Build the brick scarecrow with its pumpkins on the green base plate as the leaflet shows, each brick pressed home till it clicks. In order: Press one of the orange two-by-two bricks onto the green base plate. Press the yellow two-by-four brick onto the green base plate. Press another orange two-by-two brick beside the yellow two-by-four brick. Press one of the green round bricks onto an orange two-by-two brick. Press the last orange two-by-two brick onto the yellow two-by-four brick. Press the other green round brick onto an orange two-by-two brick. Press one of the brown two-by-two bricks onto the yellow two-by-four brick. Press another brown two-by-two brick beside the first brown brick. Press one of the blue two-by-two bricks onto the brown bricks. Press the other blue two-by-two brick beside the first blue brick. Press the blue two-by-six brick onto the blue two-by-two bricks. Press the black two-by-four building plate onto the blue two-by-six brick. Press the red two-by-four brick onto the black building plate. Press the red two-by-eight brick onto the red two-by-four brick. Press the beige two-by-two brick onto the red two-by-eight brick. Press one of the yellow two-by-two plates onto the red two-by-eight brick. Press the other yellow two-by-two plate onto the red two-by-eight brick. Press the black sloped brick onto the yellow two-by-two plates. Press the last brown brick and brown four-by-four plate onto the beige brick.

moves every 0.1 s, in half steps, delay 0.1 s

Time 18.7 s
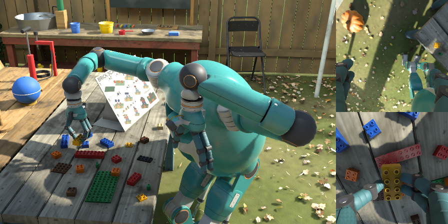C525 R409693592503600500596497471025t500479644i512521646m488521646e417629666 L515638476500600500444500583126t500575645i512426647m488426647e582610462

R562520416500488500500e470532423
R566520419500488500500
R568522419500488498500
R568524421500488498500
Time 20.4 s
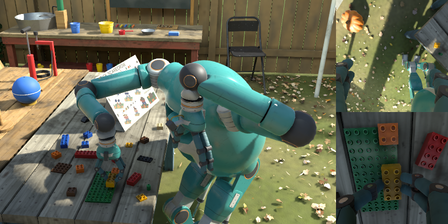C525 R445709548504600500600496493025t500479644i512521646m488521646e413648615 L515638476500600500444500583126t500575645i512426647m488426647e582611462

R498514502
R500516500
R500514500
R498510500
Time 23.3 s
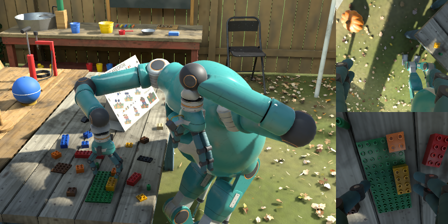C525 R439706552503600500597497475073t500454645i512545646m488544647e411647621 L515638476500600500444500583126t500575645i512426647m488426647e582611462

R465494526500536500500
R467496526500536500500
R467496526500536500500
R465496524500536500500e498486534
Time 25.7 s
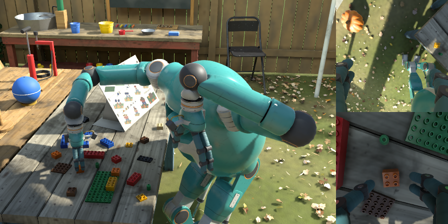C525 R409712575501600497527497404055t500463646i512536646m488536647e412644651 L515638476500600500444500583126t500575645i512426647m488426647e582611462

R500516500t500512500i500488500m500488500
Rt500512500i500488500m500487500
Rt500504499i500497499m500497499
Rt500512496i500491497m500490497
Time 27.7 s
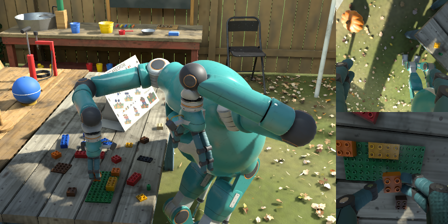C525 R434702542500600497503497400025t500479645i512522646m488522646e412646617 L515638476500600500444500583126t500575645i512426647m488426647e582610462

R549514432500514500500
R536530450500510500500
R519534473
R508530491
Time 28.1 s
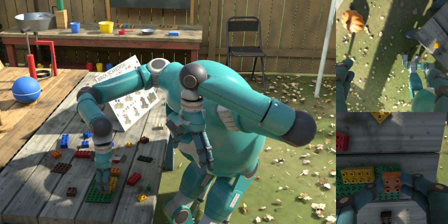C525 R444706529500600498493498400025t500479645i512522646m488522646e418649601 L515638476500600500444500583126t500575645i512426647m488426647e582610462

R500518500
R500506500
hold
hold
R498504500498500500500
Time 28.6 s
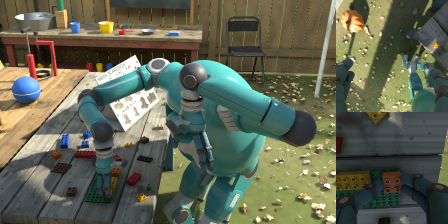C525 R444709528500600497493497400025t500479645i512522646m488522646e419651600 L515638476500600500444500583126t500575645i512426647m488426647e582610462

R498508498
R498514498498500500500
R500516498
R500514500498500500500
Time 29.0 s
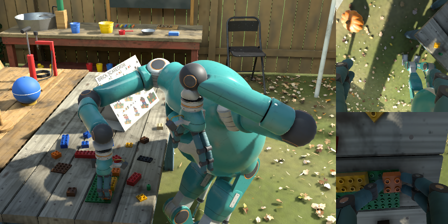C525 R444712528500600496493496400025t500479645i512522646m488522646e419653600 L515638476500600500444500583126t500575645i512426647m488426647e582610462

R500510500
R500512500
R500516500
R500520500
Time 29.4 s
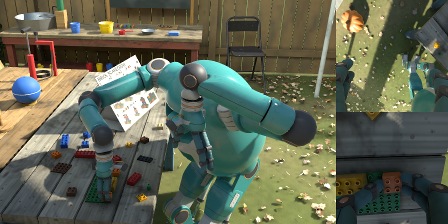C525 R444713528500600495493495400025t500479645i512522646m488522646e419654601 L515638476499600500444500583126t500575645i512426647m488426647e582610462

R500524500i500479492m500479493
R500520500
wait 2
R500510502t500513495i500490497m500489497
R500500502t500501500i500500501m500500501
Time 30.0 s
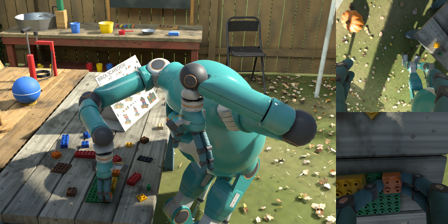C525 R444714528500600495493495400025t500479644i512521646m488521646e419655601 L515638477500600500444500583126t500575645i512426647m488426647e582610462

R500498500t500499500i500501500m500501500
R500500500t500498500i500502500m500502500
Rt500497499i500503499m500503499
Rt500494500i500506500m500506500
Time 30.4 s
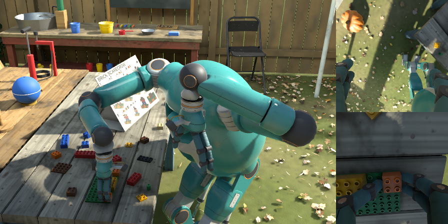C525 R444714528500600495493495400030t500476645i512524646m488524646e419654601 L515638476500600500444500583126t500575645i512426647m488426647e582610462

Rt500494500
Rt500495501
Re496488499
Re493468497
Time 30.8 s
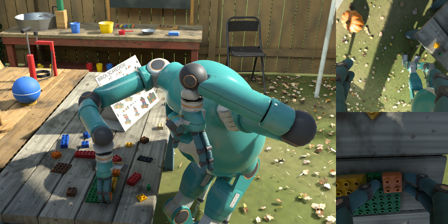C525 R444714528500600495493495400042t500470645i512529646m488529646e419654601 L515638476500600500444500583126t500575645i512426647m488426647e582610462

Re491448492
Re492440490
R500500500e496440487
Re498440489
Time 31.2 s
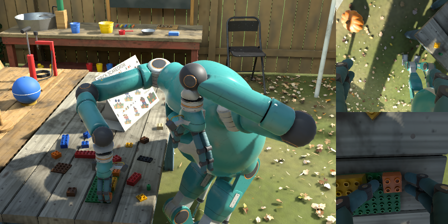C525 R444714528500600495493495400043t500469645i512529646m488529646e418645599 L515638476500600500444500583126t500575645i512426647m488426647e582611462

Re503438486
Re505442487
R500498498e506456487
Re503482494
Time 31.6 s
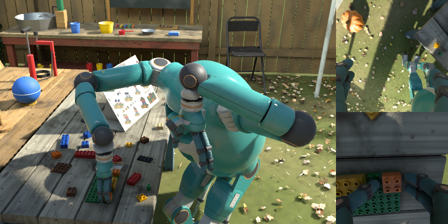C525 R443714528500600495493495400043t500469645i512529646m488529646e418632596 L515638476500600500444500583126t500575645i512426647m488426647e582611462

hold
hold
hold
R500488500t500495500i500505500m500505500
R499476504
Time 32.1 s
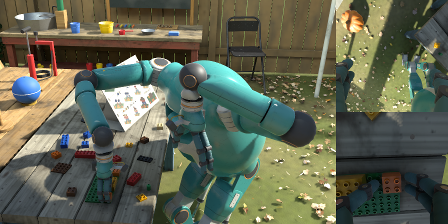C525 R444714528500600495493495400043t500469645i512529646m488529646e419629595 L515638476500600500444500583126t500575645i512426647m488426647e582611462

R494466519500504500500
R487464538500512500500
R478470563500522500500
R474482585500530500500e475472581
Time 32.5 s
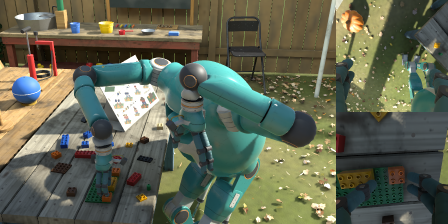C525 R442707533500600495486495401052t500465645i512534646m488534646e415624604 L515638476499600500444500583126t500575645i512426647m488426647e582611462

R470490596500532500500e477476591
R468494596500534500500e483478592
R470498596500534500500
R470496596500534500500
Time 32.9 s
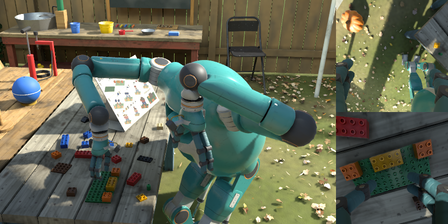C525 R436704551499600495465494406052t500465645i512534646m488534646e411620619 L515638476499600500444500583126t500575645i512426647m488426647e582610462

R468498596500534500500
R468500594502534500500
R474504583502530502500
R479508567500524502500
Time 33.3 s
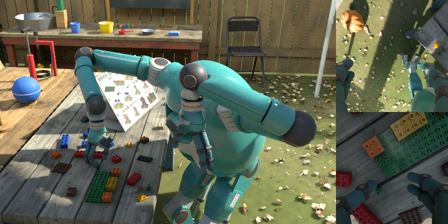C525 R429704572497600495443494418052t500465645i512534646m488534646e411618641 L515638476499600500444500583126t500575645i512426647m488426647e582611462

R486514542500514500500
R492516521
R497512507
hold
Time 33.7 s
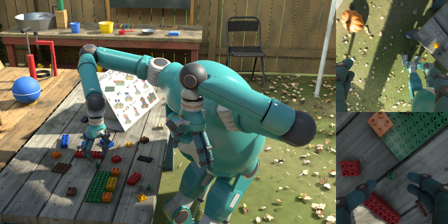C525 R426707583496600495434494426052t500465645i512534646m488534646e413619652 L515638476500600500444500583126t500575645i512426647m488426647e582611462

hold
hold
R500510500t500505500i500496500m500495500e499500496
R500524500500502500500e496502491
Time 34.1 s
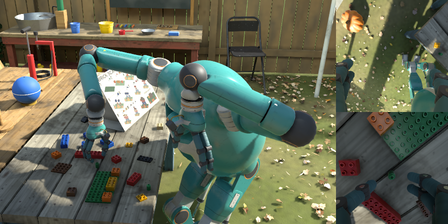C525 R426707583496600495434494425052t500465645i512534646m488534646e413619652 L515638476500600500444500583126t500575645i512426647m488426647e582611462

R500534500i500496500e496512487
R500534500t500504500i500496500m500495500
R500526500t500504500i500496500m500495500
R502518502t500504500i500496500
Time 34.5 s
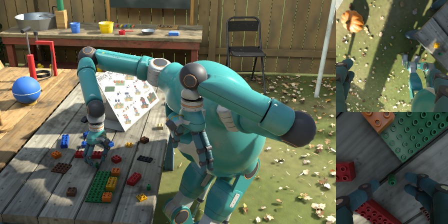C525 R426714583496600495433494426041t500470645i512529646m488528646e412621650 L515638476499600500444500583126t500575645i512426647m488426647e582611462

R500506500t500504500i500496500m500496500
Rt500504500i500496500m500496500
Rt500504500i500496500m500496500
Rt500504500i500496500m500496500
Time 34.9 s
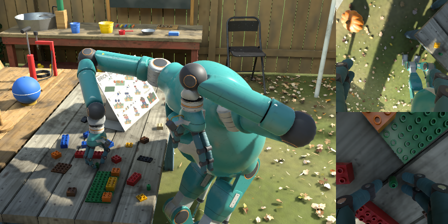C525 R426715583496600495433494426031t500475645i512524646m488523646e412622649 L515638476500600500444500583126t500575645i512426647m488426647e582611462

Rt500504500i500496500m500496500
Rt500504500i500496500m500496500
Rt500504500i500496500m500496500
Rt500504500i500496500m500496500
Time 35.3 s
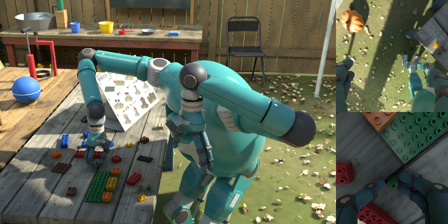C525 R426715583496600495433494426022t500480645i512520646m488518646e412622649 L515638476500600500444500583126t500575645i512426647m488426647e582611462

Rt500504500i500496500m500496500
Rt500504500i500496500m500496500
Rt500504500i500496500m500496500
Rt500504500i500496500m500496500
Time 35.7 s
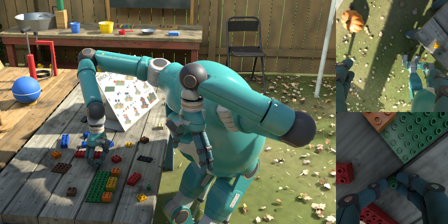C525 R426715583496600495433494426011t500486645i512515646m488513646e412622649 L515638476500600500444500583126t500575645i512426647m488426647e582611462

Rt500504500i500496500m500496500
Rt500499500i500496500m500498500
Rt500501500i500501500m500499500
Rt500506498i500497499m500496498
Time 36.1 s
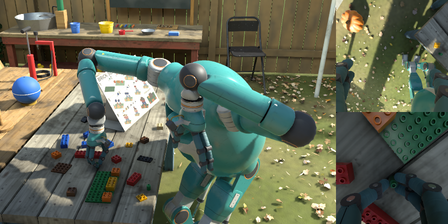C525 R426715583496600495433494426008t500486646i512512646m488512647e412622649 L515638476500600500444500583126t500575645i512426647m488426647e582611462

Rt500512495i500494497m500492496
Rt500515493i500489496m500488495
hold
R502490500
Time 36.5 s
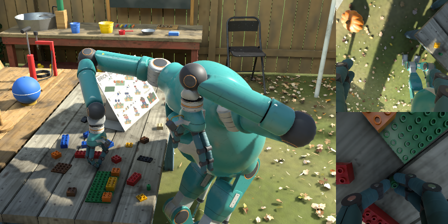C525 R426715583496600495433494426004t500490644i512510646m488511646e412622649 L515638476500600500444500583126t500575645i512426647m488426647e582611462

R505478497
R516466489502496502500
R533460478502494502500
R553458465502490502500
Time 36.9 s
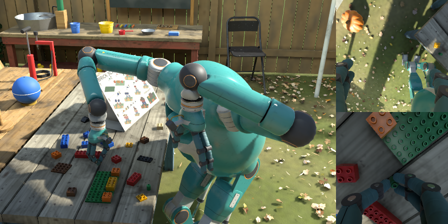C525 R429710581495600496434494425004t500490644i512510646m488510646e412621649 L515638476500600500444500583126t500575645i512426647m488426647e582611462

R565462455502486502500
R565474457504486503500
R556486464504488503500e497490430
R537500476
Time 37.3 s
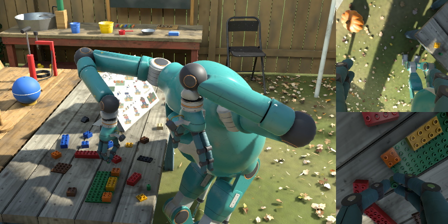C525 R442703573493600497442494419004t500490644i512510646m488510646e411618636 L515638476500600500444500583126t500575645i512426647m488426647e582611462

R518510489500498500500
R505510497
hold
hold
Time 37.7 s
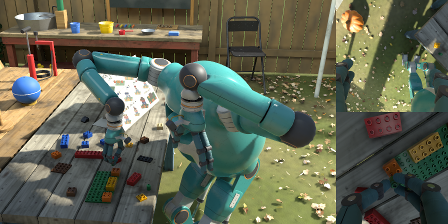C525 R445704570493600497443494418004t500490644i512510646m488510646e411618629 L515638476500600500444500583126t500575645i512426647m488426647e582611462

hold
R502506500498500500500
R504510503496500499500
R504516503496500499500
R500518500496500499500
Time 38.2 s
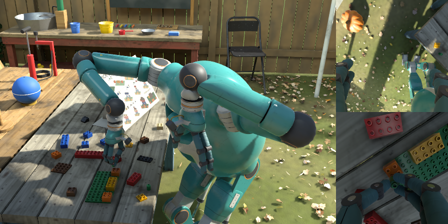C525 R446706570493600495444492418004t500490644i512510646m488510646e411619630 L515638476500600500444500583126t500575645i512426647m488426647e582611462

R500516500
R500510500
R500512500
R500516500
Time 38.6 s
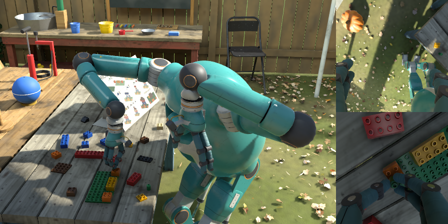C525 R446709571494600494443492418003t500490644i512510646m488510646e410622630 L515638476500600500444500583126t500575645i512426647m488426647e582611462

R500514500
hold
hold
R500504500t500506498i500496498m500494498
R500498500t500499500i500499500m500499500
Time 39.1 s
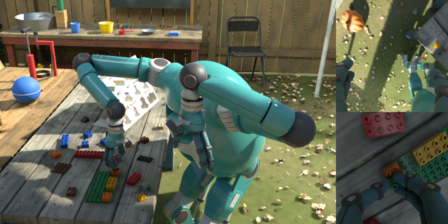C525 R446709571493600494443491418004t500490644i512510646m488511646e410622630 L515638476500600500444500583126t500575645i512426647m488426647e582611462

Rt500499500i500501500m500501500
Rt500498500i500502500m500503500
Rt500497500i500504500m500504500
Rt500492500i500509500m500509500
Rt500488500i500515500m500514500
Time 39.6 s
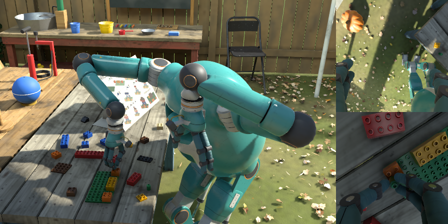C525 R446709571494600494443492418009t500487645i512512646m488514646e410622630 L515638476500600500444500583126t500575645i512426647m488426647e582611462

Ri500511500m500511500
R500498500t500496501i500503501m500503501
R500488500t500491501i500507501m500507500
R498474502t500484500i500515500m500514500
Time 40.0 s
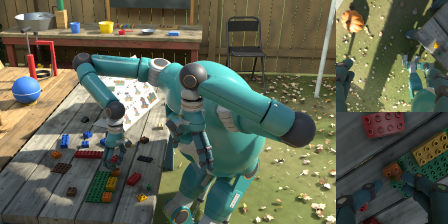C525 R446709571494600494443492418032t500476645i512525646m488525647e410622630 L515638476500600500444500583126t500575645i512426647m488426647e582611462

R480466508t500480500i500520500m500520500
R458466521t500485500m500515500
R433476532502502498500e507474571
R413488541502504498500e512484578
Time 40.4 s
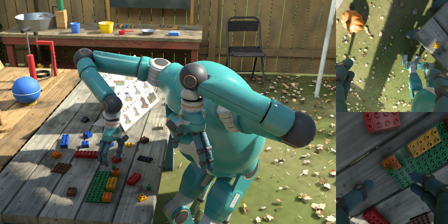C525 R441703573494600494443491418068t500457646i512542647m488542647e411618637 L515638476499600500444500583126t500575645i512426647m488426647e582611462

R406496546500504498500e516492578
R404502547500504498500e517498572
R404502547502504498500e516500558 Le498502500
R404502545e514502545
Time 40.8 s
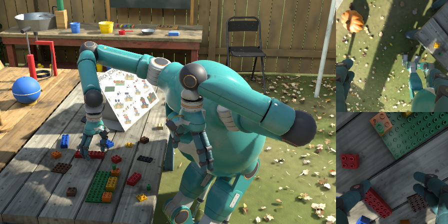C525 R422701582495600495441493420073t500454646i512545647m488545647e414616653 L515638476500600500444500583126t500575645i512426647m488426647e582611462

R404502545502502498500e513498539
R406506546502504498500e509502526
R404502543
R406504544500504500500
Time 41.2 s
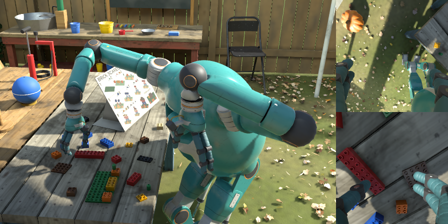C525 R401702592497600496439495421073t500454646i512545647m488545647e417616661 L515638476500600500444500583126t500575645i512426647m488426647e582611462

R417510541500504498500
R431512534
R453516522
R473518511
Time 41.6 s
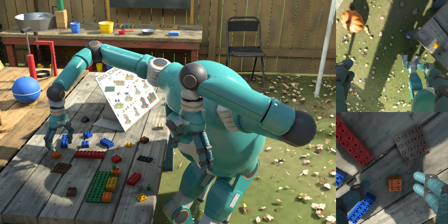C525 R383704600498600497437496422073t500454646i512545647m488545647e417618663 L515638476499600500444500583126t500575645i512426647m488426647e582610462

R489512504
hold
hold
hold
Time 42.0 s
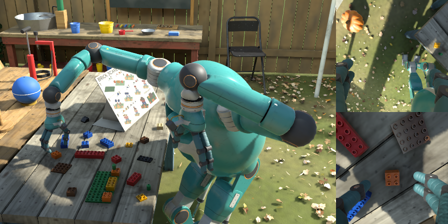C525 R379706602497600497437496422073t500454646i512545647m488545647e416619663 L515638476500600500444500583126t500575645i512426647m488426647e582610462

hold
R496514501502502500500t500503500i500497500m500497500
R491526504t500511500i500488500m500488500
R491536506500502498500t500512500i500488500
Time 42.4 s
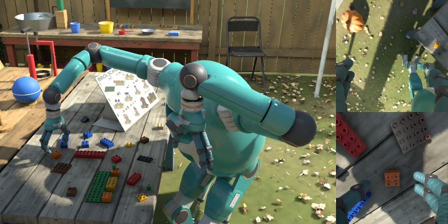C525 R379708602497600498437496423070t500456646i512543647m488543647e416620662 L515638476500600500444500583126t500575645i512426647m488426647e582610462

R491536504t500512500i500488500m500488500
R496528501500502500500t500512500i500488500m500488500
R498516500t500512500i500488500m500488500
R500508500t500512500i500488500m500488500
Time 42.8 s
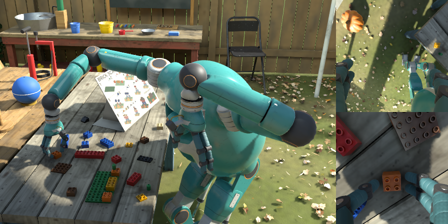C525 R377715603498600498436497424040t500471646i512528647m488528647e415623660 L515638476500600500444500583126t500575645i512426647m488426647e582610462

Rt500508498i500494499m500494499
Rt500516494i500488496m500488496
Rt500525488i500481492m500481492
Rt500524489
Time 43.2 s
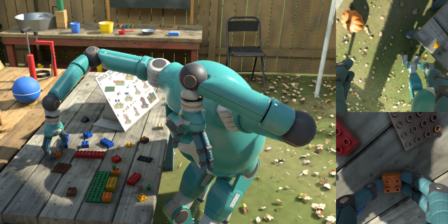C525 R377715603498600498436497424026t500479645i512521646m488522646e415624660 L515638476500600500444500583126t500575645i512426647m488426647e582610462

Rt500525489i500480493m500480493
R500498500t500526488i500479492m500479492e500492498
R502486498
R507474493
R526472478500494500500
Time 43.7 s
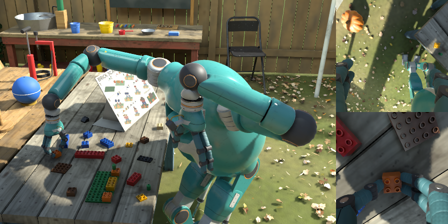C525 R378713603498600498436497424025t500479645i512521646m488521646e415622660 L515638476500600500444500583126t500575645i512426647m488426647e582610462

R546472462500488500500
R565476447500484500500
R576480439500480500500
R582486434500478498500e490490468
